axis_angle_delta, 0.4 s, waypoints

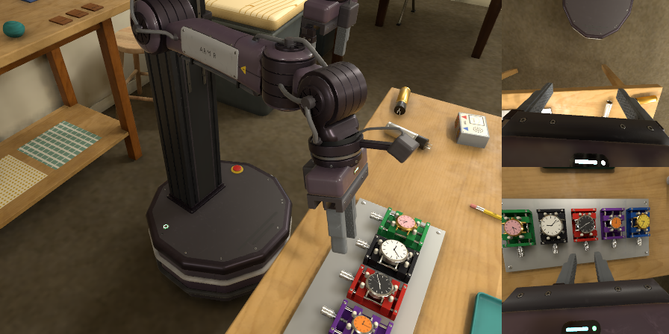R 586 -339 881, 33 -15 -93, 14 -97 21, 30. L 371 -62 974, 0 0 -100, 0 100 0, 110. Camera 715 -710 1344, -47 58 -67, 78 63 0

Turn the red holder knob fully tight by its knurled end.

right position: 1.7 -1.0 -5.1; rotation: -0.93 -0.33 -0.19 1.6; gripper: 1.7
left position: 0.0 0.0 0.0; rotation: -0.64 -0.77 -0.04 0.1
